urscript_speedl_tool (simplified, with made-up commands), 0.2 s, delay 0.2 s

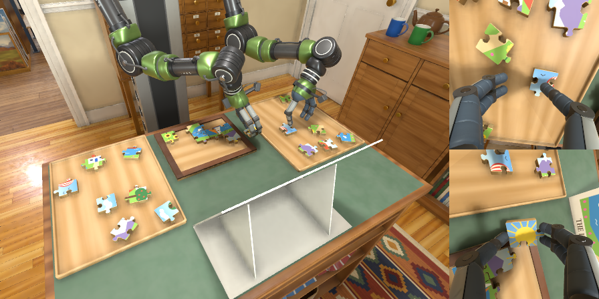R 96 514 665, 45 86 -22, 30 -38 -88, 49, tips 0 -33 145, 12 33 147, -12 33 147. L 274 536 755, 3 100 -2, -84 1 -54, 53, tips 0 35 145, 12 -35 147, -12 -35 147. Base. Camera 585, 1 68 74, 100 -2 0

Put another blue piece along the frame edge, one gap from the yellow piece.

right: speedl(in_tool([-0.053, 0.030, 0.019, 0.10, -0.64, 1.79]), a=5)
right: rq_move(187)
right: set_thumb([0.000, 0.000, 0.000])
right: set_index([0.000, 0.000, 0.000])
right: set_middle([0.000, 0.000, 0.000])
left: speedl(in_tool([0.005, 0.053, 0.009, 0.00, 0.01, 0.15]), a=5)
left: rq_move(148)
left: set_thumb([0.000, 0.000, 0.000])
left: set_index([0.000, 0.000, 0.000])
left: set_middle([0.000, 0.000, 0.000])
set_base([0.000, 0.000, 0.00])
